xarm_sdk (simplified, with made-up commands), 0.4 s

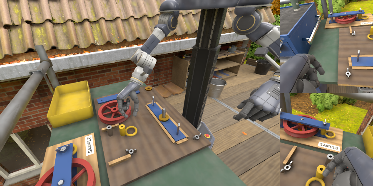R 652 -34 901, 23 36 -90, 83 -56 -1, 11, tips 16 26 123, 17 62 124, 6 43 73, -10 40 65, -22 39 59. L 454 303 952, -2 -43 -90, -100 2 1, 36, tips 15 -12 112, 15 -82 113, 6 -44 74, -10 -40 66, -21 -39 60. Base. Camera 929 291 1266, -62 -58 -52, -66 75 -5
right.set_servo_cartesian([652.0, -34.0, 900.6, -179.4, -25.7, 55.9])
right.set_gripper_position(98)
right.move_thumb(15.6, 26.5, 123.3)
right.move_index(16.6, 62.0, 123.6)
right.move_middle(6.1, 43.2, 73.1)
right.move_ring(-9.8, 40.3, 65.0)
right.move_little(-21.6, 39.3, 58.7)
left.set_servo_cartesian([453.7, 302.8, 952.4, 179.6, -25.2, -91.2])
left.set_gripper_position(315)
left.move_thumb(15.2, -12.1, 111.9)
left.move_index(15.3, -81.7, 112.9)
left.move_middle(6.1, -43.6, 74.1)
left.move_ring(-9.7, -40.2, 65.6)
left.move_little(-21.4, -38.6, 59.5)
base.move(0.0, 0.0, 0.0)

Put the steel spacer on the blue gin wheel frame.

right.set_servo_cartesian([700.1, -63.8, 901.7, -179.8, -25.2, 60.3])
right.set_gripper_position(172)
right.move_thumb(14.7, 22.8, 124.1)
right.move_index(14.6, 71.2, 125.4)
right.move_middle(6.1, 43.5, 73.5)
right.move_ring(-10.0, 40.2, 65.9)
right.move_little(-20.6, 38.9, 58.9)
left.set_servo_cartesian([453.6, 303.0, 952.3, 179.6, -25.1, -91.1])
left.set_gripper_position(317)
left.move_thumb(14.5, -12.3, 112.1)
left.move_index(14.6, -81.4, 112.9)
left.move_middle(6.1, -43.6, 74.0)
left.move_ring(-9.7, -40.2, 65.4)
left.move_little(-20.6, -38.8, 60.0)
base.move(-0.1, 0.0, 0.0)
